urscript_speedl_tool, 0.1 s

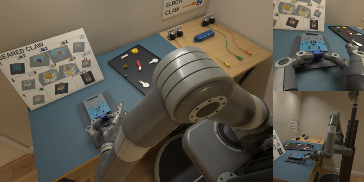R -176 629 318, -27 34 90, 94 -9 32, 25, tips 0 -26 158, 30 94 177, 0 22 161, -30 98 175. Base. Camera 1474, -3 80 60, 100 4 0

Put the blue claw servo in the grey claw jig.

speedl(in_tool([-0.011, -0.003, 0.004, 0.00, 0.00, 0.00]), a=5)
rq_move(238)
set_thumb([0.000, 0.000, 0.000])
set_index([0.000, 0.000, 0.000])
set_middle([0.000, 0.000, 0.000])
set_ring([0.000, 0.000, 0.000])
set_base([0.000, 0.000, 0.00])
